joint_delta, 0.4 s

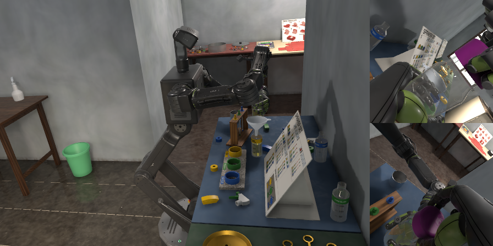R joints 99 16 -72 94 109 -73 -13, 390 84 1120, 0 1 -100, -7 100 1, 57, tips 15 12 124, 24 85 125, 6 84 125, -10 40 66, -21 39 59. L joints 29 41 -33 104 128 -60 19, 372 48 1020, -65 -76 -3, -76 65 3, 26, tips 13 -13 123, 21 -61 127, 5 -47 124, -13 -55 121, -29 -71 109. Torso joints 403. Base. Camera 392 -1496 1642, -23 88 -41, 97 20 -11

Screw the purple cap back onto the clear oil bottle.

R500500500500500499500481t501515498i499489499m501493499r500500499l500500499 L500501500501500500500485t503464493i498532487m500504498r500501500l500501500 B500500500
